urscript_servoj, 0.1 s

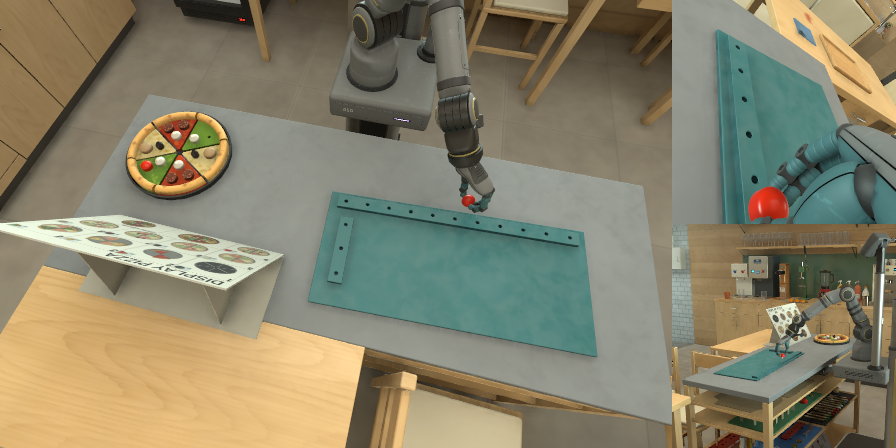R joints -48 20 -18 108 47 22 -56, 445 296 72, 1 1 -100, 65 76 1, 19, tips 13 23 105, 18 56 105, 4 54 105. Torso joints 463. Base. Camera 880 102 763, -40 -11 -91, -24 97 -1
servoj([-0.8457, 0.3441, -0.3226, 1.8927, 0.8151, 0.3922, -0.9735])
rq_move(194)
set_thumb([0.013, 0.023, 0.105])
set_index([0.018, 0.056, 0.105])
set_middle([0.004, 0.054, 0.105])
set_torso([0.463])
set_base([0.000, 0.000, 0.0000])

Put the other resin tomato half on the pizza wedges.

servoj([-0.6876, 0.2097, -0.3179, 2.0685, 0.9215, 0.4342, -1.2404])
rq_move(241)
set_thumb([0.014, 0.037, 0.101])
set_index([0.017, 0.046, 0.103])
set_middle([0.004, 0.049, 0.103])
